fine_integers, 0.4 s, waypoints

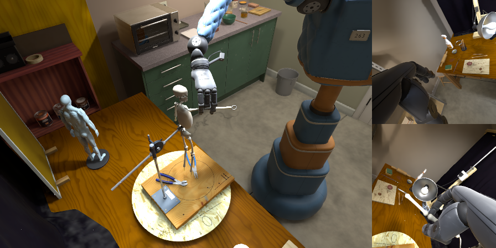R 463 -658 1285, 26 0 -97, 94 23 25, 6, tips 23 27 124, 25 65 124, 6 34 90, -14 67 121. L 432 -7 1433, 0 0 -100, -100 0 0, 96, tips 17 13 122, 29 -106 123, 6 -107 125, -18 -107 121. Camera 1081 -654 1812, -71 -10 -70, -8 99 -6
46315,-65752,128531,18139,22966,2325,575,2254,2738,12373,2522,6546,12361,560,3378,8979,-1438,6713,12109,43191,-697,143257,22216,-22202,-38,9600,1684,1261,12197,2906,-10596,12350,560,-10688,12460,-1799,-10703,12099

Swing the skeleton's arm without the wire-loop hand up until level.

45475,-65509,130960,18142,22972,2331,598,2267,2742,12376,2519,6645,12401,560,3369,8978,-1450,6699,12114,43201,-759,143251,22214,-22206,-20,9600,1684,1261,12197,2906,-10596,12350,560,-10688,12460,-1799,-10703,12099
